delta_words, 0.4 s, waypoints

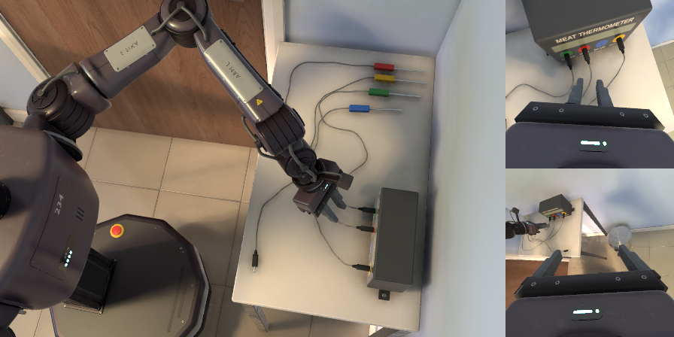R -187 909 -49, 63 73 27, -4 37 -93, 110. L 102 1135 347, 43 86 -27, -53 0 -85, 25. Base. Camera 1220, -7 93 37, 100 7 0

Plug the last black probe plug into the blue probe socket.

R right 0 tipaway 0 L left 82 down 8 near 34 cw 24 B500500500
